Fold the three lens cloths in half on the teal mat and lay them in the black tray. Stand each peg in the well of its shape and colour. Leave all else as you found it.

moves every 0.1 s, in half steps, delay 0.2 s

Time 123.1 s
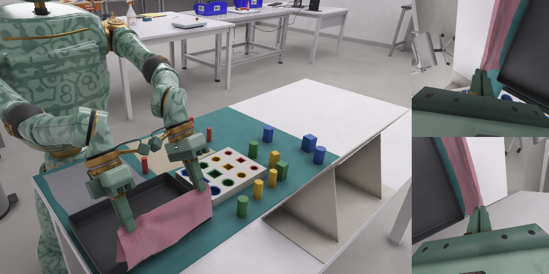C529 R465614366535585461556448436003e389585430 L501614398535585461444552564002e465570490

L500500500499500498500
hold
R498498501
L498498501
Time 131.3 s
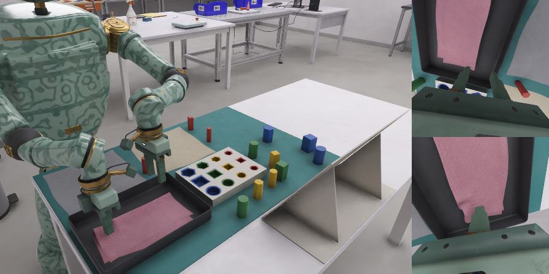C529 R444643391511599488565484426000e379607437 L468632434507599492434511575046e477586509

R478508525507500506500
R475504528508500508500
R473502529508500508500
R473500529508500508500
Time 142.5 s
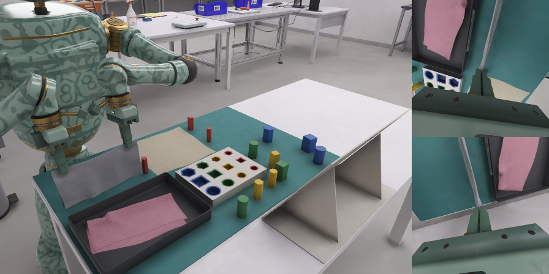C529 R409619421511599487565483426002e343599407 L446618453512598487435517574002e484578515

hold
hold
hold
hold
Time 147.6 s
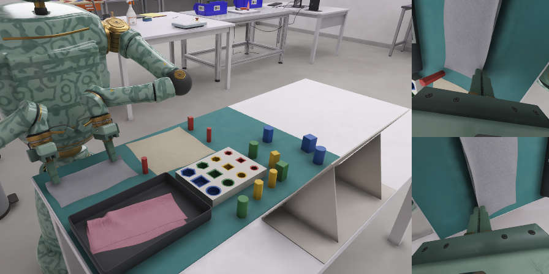C529 R388647445522594475562467429002e315620428 L424647477523594474438534570002e479589515

R494498507 L494498507503500503500e500480489
R495500504 Le498462475
R498500501 Le494438461
Le488430457
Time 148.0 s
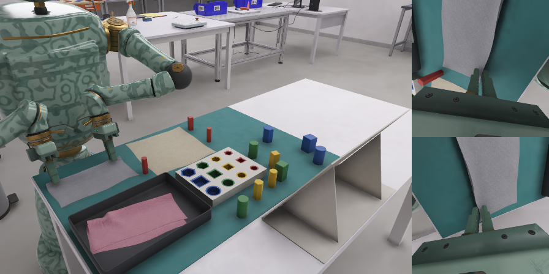C529 R387647446522594476563467429008e315620428 L423647478522594475437533571008e480581510

Le482428458
R499500503503500501516 L499498503503500501516e479434461
R494500507504500505500 L494498507503500503500
R489500514507500506526 L489498514507500506526
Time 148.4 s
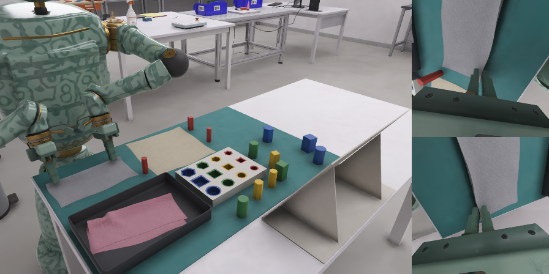C529 R387647446521595476563468429009e315620428 L423647478522595476437533571009e476564499

R489498516508500508500 L488498516510500509500
R489496514510500509509 L487496515510500509509
R490494511510500509500 L490496511508500509500
R491492510510500509500 L491494508510500509500
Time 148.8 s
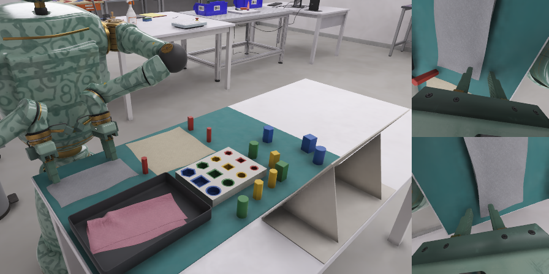C529 R385647448517597481564474428044e316620427 L421647481517597481436526572044e476563499

R494490507508500509500 L496490506510500509500
R498486501508500509500 L500486500510500509500
R502484499510500507500 L502486499510500509500
R503484497510500507500 L501484497508500509500
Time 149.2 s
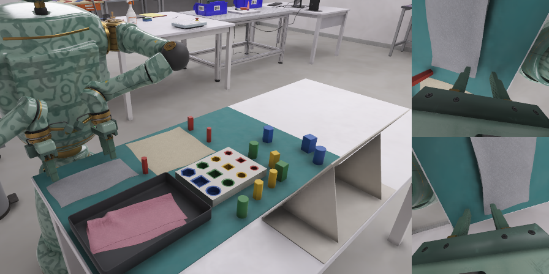C529 R383645450511599487565483426044e319619424 L420645482511599488435517574044e478562501

R504486494510500509500 L505484496508500508500
R508484492510500509500 L507484490510500507500
R509486492508500508500 L509486490510500507500
R507488490508500508500 L509488492508500508500
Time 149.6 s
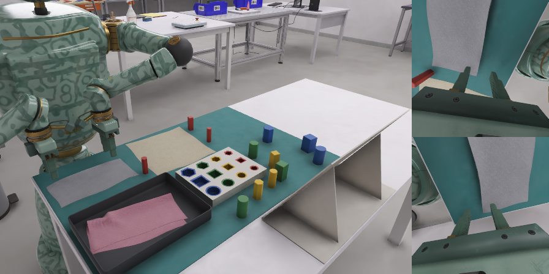C529 R384642449505600495566493425044e323617421 L421642481505600494434508575044e481559504

R506490493507500506500 L506490493505500507500
R505492496 L503494497504500505500
R502496499501500502500
L500498500
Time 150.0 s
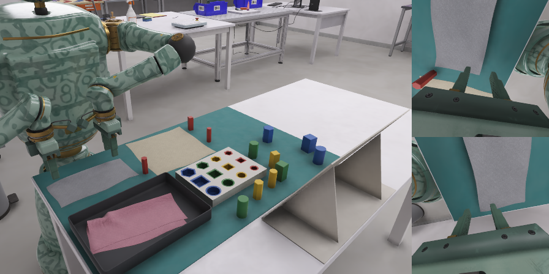C529 R386639447500600500566500425044e326614418 L422640480500600500434500575044e483557507

hold
hold
R500508500 L502508499
R501518497499500498497 L503518497499500498497
R503528497 L505528496
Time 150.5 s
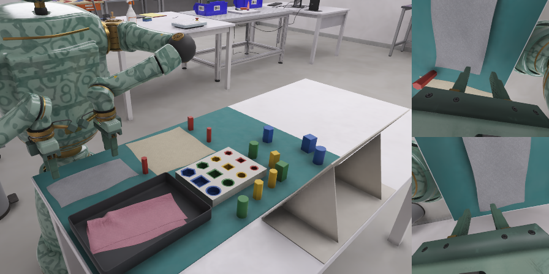C529 R386639447500600500566500425044e327614418 L422639479500600500434500575044e483557507

R504532494 L505532496497500499500
R503528497497500499500 L505526496
R503520497 L503518497
R501512497 L499512498499500498500
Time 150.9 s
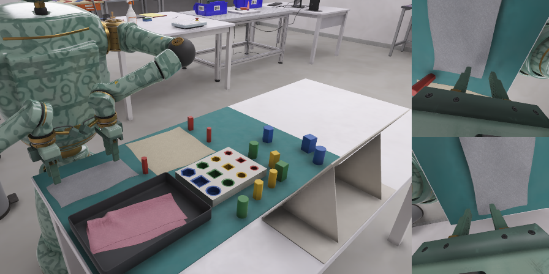C529 R387645446500600500566500425041e324618422 L423645478501600500434501575041e483561507

R500508500 L500510500
R499510503 L500512500
R499512503e492504508 L500514500
R500510500e493502505 L498510501
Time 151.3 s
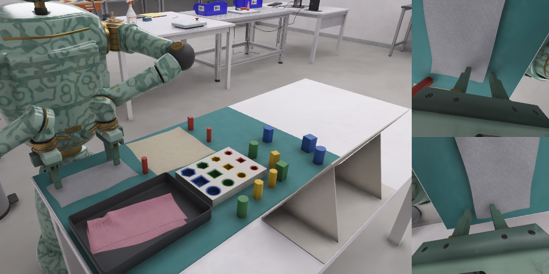C529 R387648446501600499566499425041e323620425 L424648478501600499434502575041e482564507

R500508500e495502504 L498506501
Re495504504
L500506500
hold
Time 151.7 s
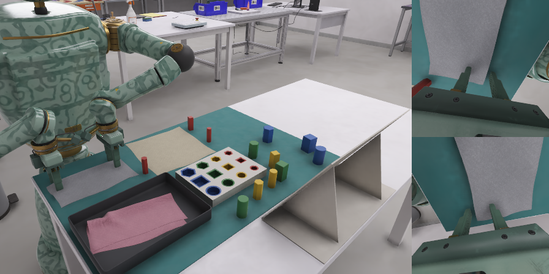C529 R387650446501600499566498425041e322620426 L424650478502600499434502575042e482565507

hold
R498508501502500499497 L499506503501500502497
R496508502502500499494 L497508503501500502494
R495508504 L494508507
R494508507502500504496 L492508508503500501495
